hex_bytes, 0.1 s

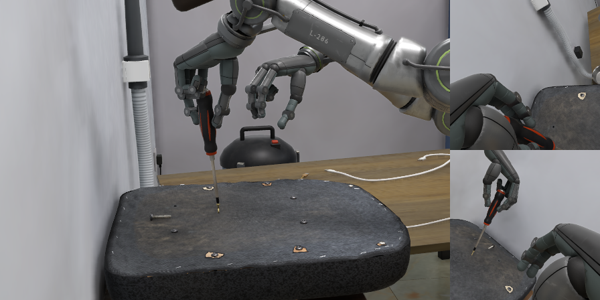R 84 298 1537, -33 87 -37, -78 -47 -42, 44, tips 18 24 148, 28 86 149, 8 86 149, -12 48 79, -26 47 71. L -39 248 1299, -10 99 2, 72 9 -69, 21, tips 18 -36 148, 28 -73 149, 8 -76 149, -12 -48 77, -26 -47 69. Camera 672, -1 23 97, 100 4 0

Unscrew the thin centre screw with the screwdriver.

8008008008008008009CB8008008008008008008008008008008008008008008007FE80480A800800800F607FD8208158047F48068008008008008007EB8067F97EF
